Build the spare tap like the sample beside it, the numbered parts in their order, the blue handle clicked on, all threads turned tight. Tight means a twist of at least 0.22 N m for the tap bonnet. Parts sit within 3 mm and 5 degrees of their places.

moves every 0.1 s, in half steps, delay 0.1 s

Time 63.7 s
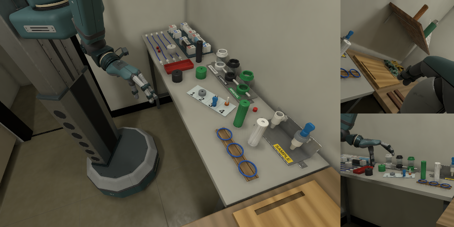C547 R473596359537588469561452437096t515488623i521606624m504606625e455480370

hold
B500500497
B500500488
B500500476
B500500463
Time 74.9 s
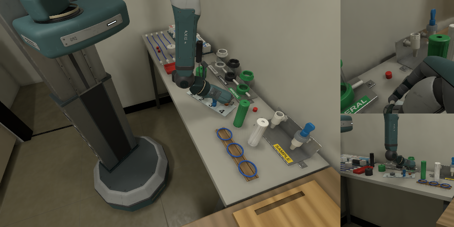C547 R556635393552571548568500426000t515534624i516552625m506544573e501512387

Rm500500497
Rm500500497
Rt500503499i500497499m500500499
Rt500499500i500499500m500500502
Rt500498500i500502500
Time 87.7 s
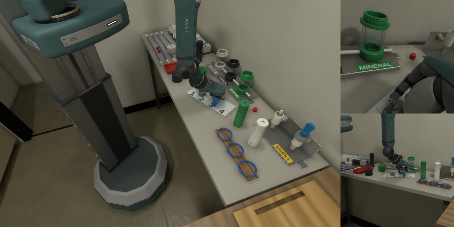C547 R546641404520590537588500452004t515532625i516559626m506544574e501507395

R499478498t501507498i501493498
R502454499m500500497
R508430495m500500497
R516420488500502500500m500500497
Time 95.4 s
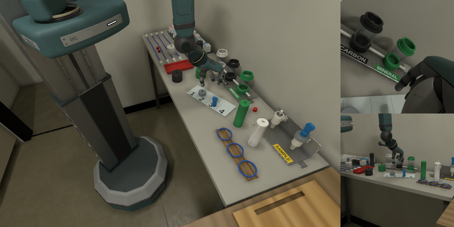C547 R537624407501600503600499504036t515512624i515581625m507544574e496484400

R479514523497490502500
R491506512498494501500
hold
hold
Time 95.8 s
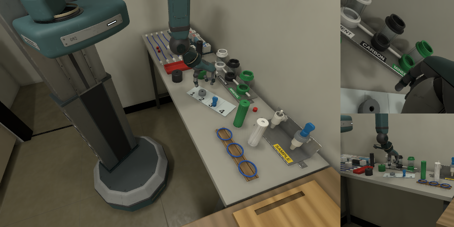C547 R532627412500600499599501513036t515512624i515581625m507544574e496487404

hold
hold
R498522501
R496544505502500499500
R494552506
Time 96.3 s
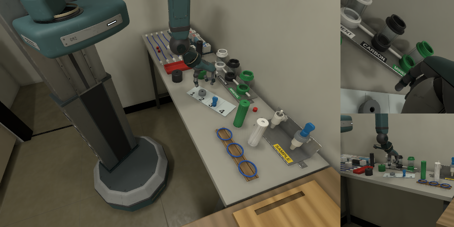C547 R532629412500600500599500513036t515512624i515581625m507544574e497488404

R497546507
R495538508500498500500
R496530509
R500516507
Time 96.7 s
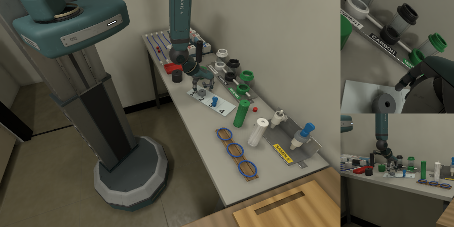C547 R531639414500600500599500514036t515512624i515581625m507544574e499498405

R499506503
hold
hold
hold
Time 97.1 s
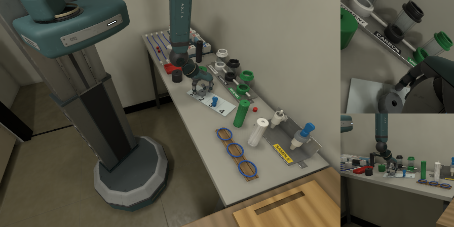C547 R531641415500600500599500514036t515512624i515581625m507544574e499500406

Rt500506500i500495500
hold
Ri500495500
Rt500504500i500495500
Rt500503500i500495500
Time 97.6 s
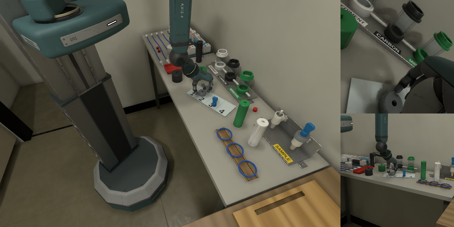C547 R531641415500600500599500514028t515517624i515577625m507544574e499500406

Rt500503500i500495500
Rt500504500i500495500
Rt500504500i500495500
Rt500501500i500499500
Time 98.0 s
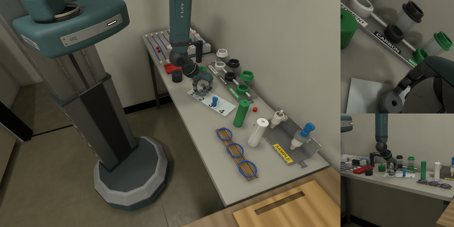C547 R531641415500600500599500514023t515520624i515572625m507544574e499500406

Rt500506499i501494499m500500499
Rt501512498i502488497m500500497
Rt501515497i502485496
R500496500m500500497
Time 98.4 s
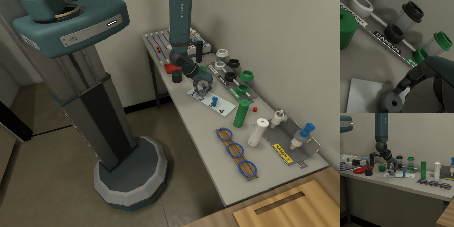C547 R531641415500600500599500514020t515522624i516569625m507544572e499500406

R500478500t501516496i501485496m500500497
R500456500m500500497
R505434497m500500497
R514422489500502500500m500500497
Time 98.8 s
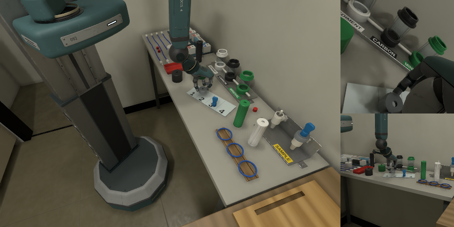C547 R531635414500600500599500514019t515522624i515569625m507544568e499496406

R538426474500508500500
R561438458500512500500m500500497
R575450446500514500500
R580458443500514500500
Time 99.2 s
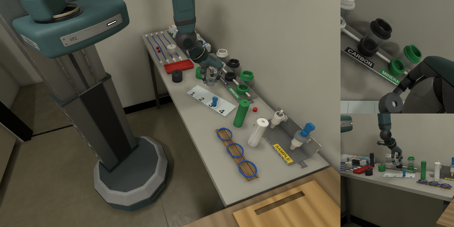C547 R538622410500600500600500509019t515522624i515569625m507544565e495482401

R582462442500512500500m500501498
R582462439500512500500
R580464436500512500500
R578470433500512500500
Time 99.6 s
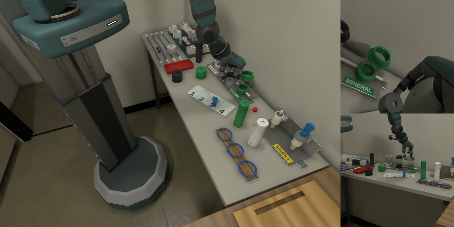C547 R555613398500600500600500500020t515522624i515569625m507545563e494479394

R574476426499512498500
R567482418499514498500
R563488412499514498500
R559494409500514500500
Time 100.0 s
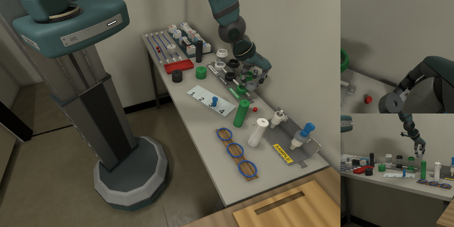C547 R572608381500600500599500489020t515522624i515569625m507545562e494481387

R556498409500514500500
R553498411499514498500
R548498418499512498500
R542498427499510498500
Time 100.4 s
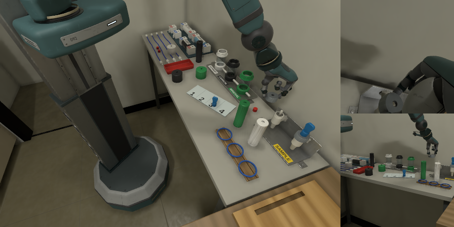C547 R584607363500600500598500480020t515522624i515569625m507545562e496489378

R532502445499506498500
R522504463499504498500
R510504482
R502502492
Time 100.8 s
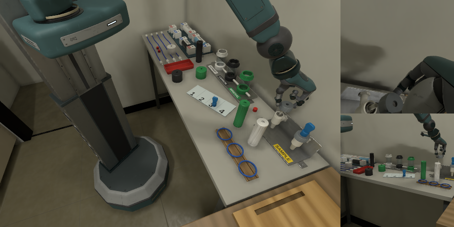C547 R590608353500600500597500475020t515522624i515569625m507545562e497496373

hold
hold
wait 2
R502502503
R501506506
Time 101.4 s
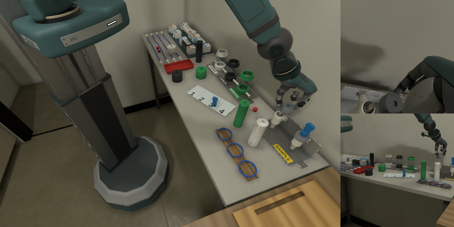C547 R590608353501600500597499475020t515522624i515569625m507545562e497497373

R501508509
R501508506
R501508506500498500500
R503508508
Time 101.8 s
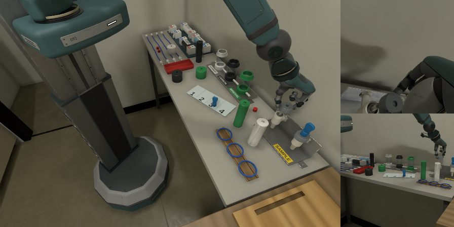C547 R591609354501600500597499476020t515522624i515569625m507545562e498498373

R501510509
R501510509
R500510507501498502500
R501508506
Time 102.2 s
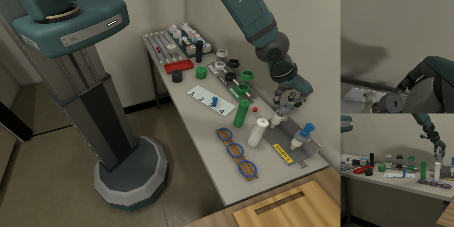C547 R591611356500600500597500476020t515522624i515569625m507545562e498500374

R501510506t500516496
R500510504
R498512501
R500512500
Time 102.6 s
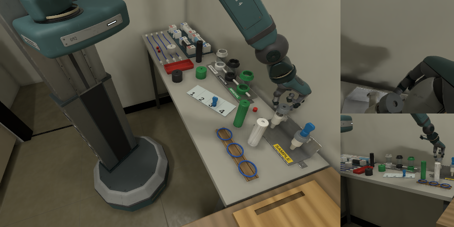C547 R591614357500600500597500477020t515522624i515569625m507545562e499502374

R500512500
R500510500
R500510500
R499512498
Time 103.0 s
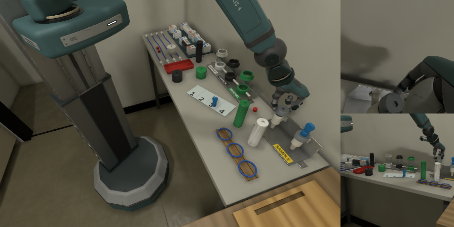C547 R591616357500600500597500477020t514522624i515569625m507545562e499504374

R499512498
R500512500
R500510500
R500510500
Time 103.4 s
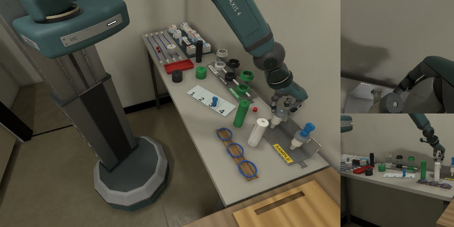C547 R591619357500600500597500477020t514522624i515569625m507545562e499506374

hold
R500500500
R499500498
hold
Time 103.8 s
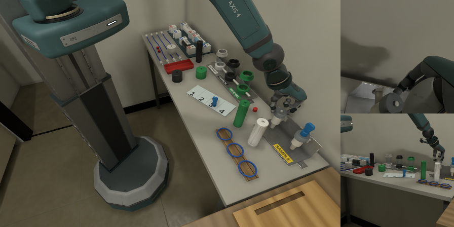C547 R591619357500600500597500477020t515522624i515569625m507545562e499507374

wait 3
Rt501518496i502483496
Rt501507498i501493498m500500501
Rt500495500i500504500m500500502
Rt497495500i503504500m500500503
Rt490498500i509502500
Rt484504500i516497500m500500502
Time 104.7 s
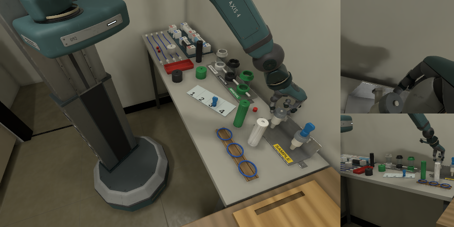C547 R591620357500600500597500477024t514519624i515572625m507545564e499507374

Rt483509500i517492500m500499502
Rt489510500i510491500
Rt499512500i500489499m500500502
Rt509515500i493486497
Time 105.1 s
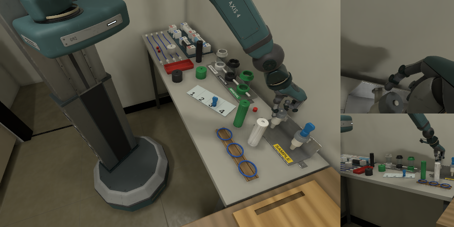C547 R591620357500600500597500477015t495525624i534566625m507544567e499507374

Rt513516499i491484495
Rt515511500i492488496
Rt515511499
Rt515511498i491489495
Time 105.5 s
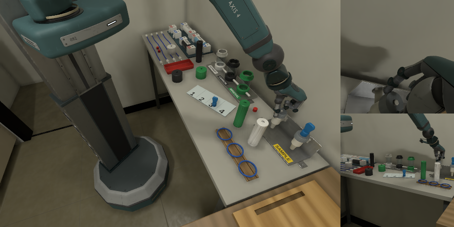C547 R591620357500600500597500477009t497529624i532560625m507545568e499507374

Rt515513497i491489495m500500501
Rt516514496i491488494
Rt516515496i492487495
Rt515517496i493486495
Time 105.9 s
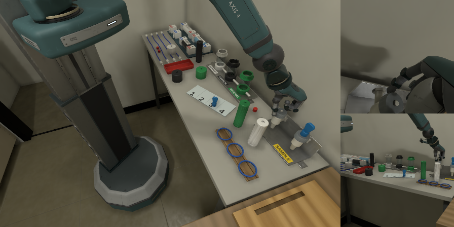C547 R591620357500600500597500477016t503524624i525565625m507545569e499507374

R500498500t513518495i495485495
Rt511519495i497484495
Rt503499499i497502500
Rt501496499i499505500
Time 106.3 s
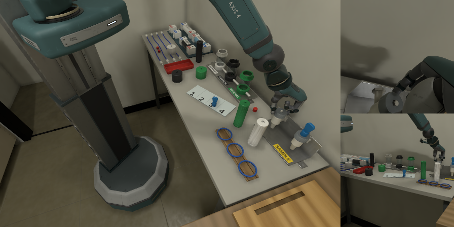C547 R591620357500600500597500477020t513522625i516568625m507545569e499507374

Rt499496500i501505500
Rt494499500i507502500
Rt486503500i513498500
Rt482508500i517493500
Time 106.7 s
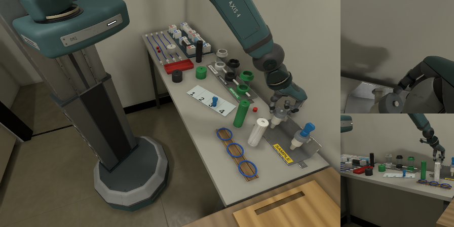C547 R591619357500600500597500477026t513518624i517573625m507545569e499507374

Rt485509500i513492500
Rt495511500i504490499
Rt506514499i496487497
Rt513517499i492484496
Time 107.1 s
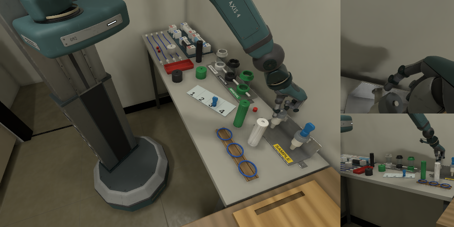C547 R591619357500600500597500477013t494527624i534564625m507545569e499507374

Rt516511500i493488497
Ri492489496
Rt515511499
Rt515512498i492489495
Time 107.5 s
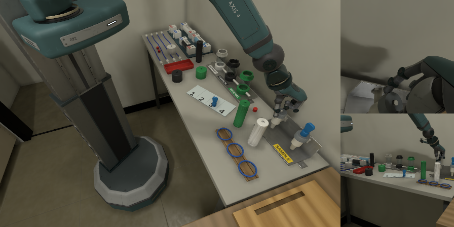C547 R591619357500600500597500477010t499528625i531561625m507545569e499507374

Rt515513497i491489495
Rt516514496i491488495
Rt516516495i492487495
Ri494486495
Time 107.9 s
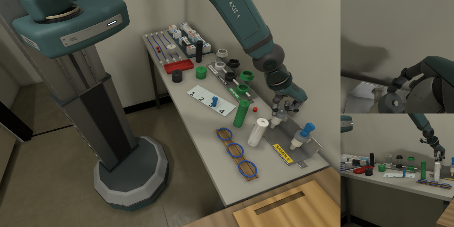C547 R591620357500600500597500477017t505523625i524566625m507545569e499507374

Rt512519495i496485495
Rt505501500i496501500
Rt502498499i498504500
Rt501496499i499505500
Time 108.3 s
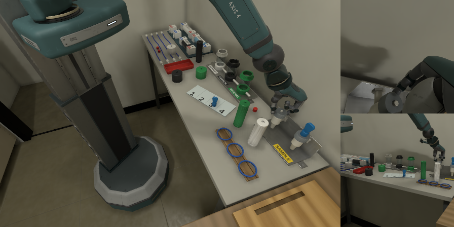C547 R591620357500600500597500477021t513521625i515569625m507545569e499507374

R500500500t497498499i503503499
Rt490501500i511500500
Rt483506500i516495500
Rt483509500i516491500
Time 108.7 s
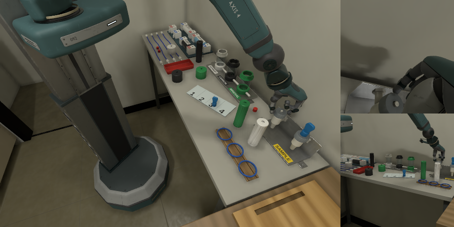C547 R591620357500600500597500477025t510518624i519573625m507545569e499507374

Rt491510500i508491500
Rt502512500i499488498
Rt511515499i492485496
Rt513517498i491485495
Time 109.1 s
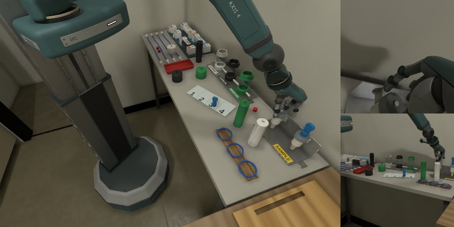C547 R591620357500600500597500477011t495528624i533562625m507545569e499507374

Rt515511500i493489497
R502500499t515511499i493489496
Rt515512498i492489495
Rt515513497i491489495
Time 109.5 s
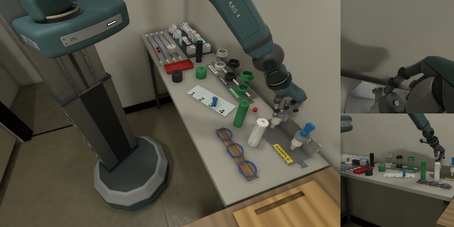C547 R591620357500600500597500477011t499527625i531561625m507545569e499507374

Rt515515496i491489495
Rt515516496i492488495
Rt513518495i493487495
Rt511519495i494485495
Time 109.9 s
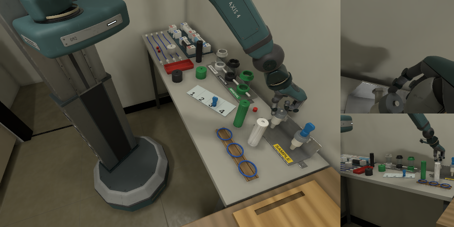C547 R591620357500600500597500477018t508522625i523566625m507545569e499507374

Ri497485495
Rt501499499i498503500
Rt499496499i500506500
Rt497497499i501505500
